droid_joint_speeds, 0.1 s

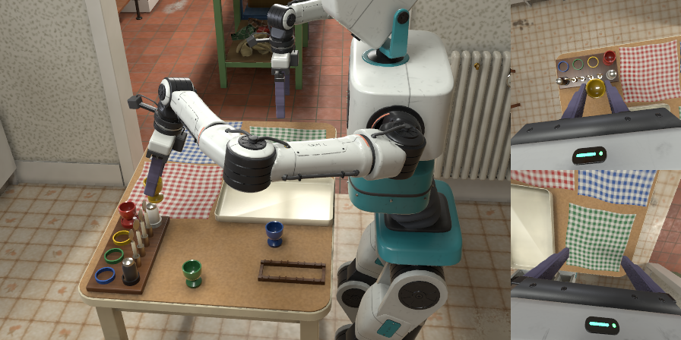R joints 91 74 -78 130 99 -100 57, 331 -298 170, 0 0 -100, 0 -100 0, 128. L joints 103 33 -96 88 -96 80 -123, 591 160 195, 34 1 -94, 2 -100 0, 44. Torso joints 364. Base. Camera 157 1235 1017, 14 -80 -58, -99 -14 -5

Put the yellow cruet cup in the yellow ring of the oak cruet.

[0.00, 0.00, 0.00, 0.01, 0.00, 0.00, 0.01, 0.00, -0.11, -0.37, 0.04, -0.95, 0.05, -0.08, -0.57, 0.69, 0.001, 0.000, 0.000, 0.00]
